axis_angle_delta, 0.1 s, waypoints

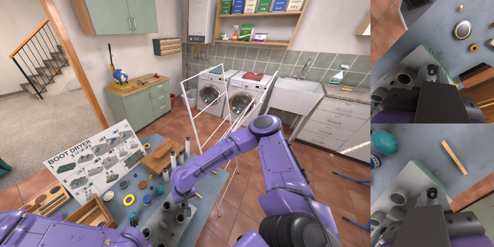R 361 -172 83, 0 0 -100, -16 -99 0, 26. L 262 48 84, 0 0 -100, 41 91 -1, 25. Base. Camera 126 -44 743, 69 -41 -59, -50 -86 0

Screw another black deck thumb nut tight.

right position: 0.0 0.0 0.1; rotation: 0.01 0.00 -1.00 4.9; gripper: 0.0
left position: 0.0 0.0 0.0; rotation: -0.02 0.00 -1.00 4.8; gripper: 0.0
base: 0.0 0.0 0.0
